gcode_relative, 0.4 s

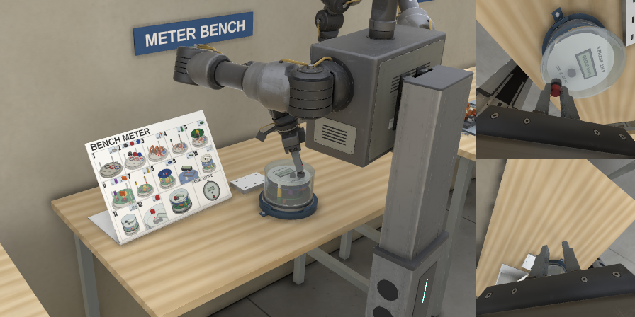R 431 -340 317, 0 1 -100, -82 -58 0, 26. L 264 11 161, -23 -21 -95, 65 -76 1, 19. Base. Camera -601 1219 893, 61 -66 -43, -73 -68 1

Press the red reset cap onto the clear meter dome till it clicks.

T2 G91 G1 X0.1 Y0.4 Z-15.3 A0.0 B0.0 C0.0 S0.0
